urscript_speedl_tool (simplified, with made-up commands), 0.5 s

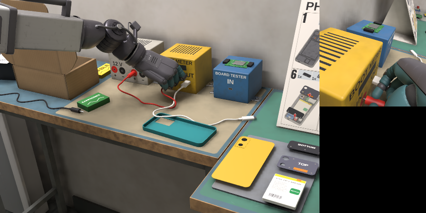R -1 477 1051, 23 87 44, 88 0 -47, 0, tips 15 37 104, 19 57 103, 7 32 70, -8 29 65, -17 31 57. Base. Camera 505, -4 46 89, 100 8 0

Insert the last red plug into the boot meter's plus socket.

speedl(in_tool([0.001, 0.001, 0.003, -0.01, 0.00, 0.00]), a=5)
rq_move(255)
set_thumb([0.005, 0.019, -0.020])
set_index([0.006, -0.016, -0.021])
set_middle([0.000, 0.000, 0.000])
set_ring([0.000, 0.000, 0.000])
set_little([0.000, 0.000, 0.000])
set_base([0.000, 0.000, 0.000])
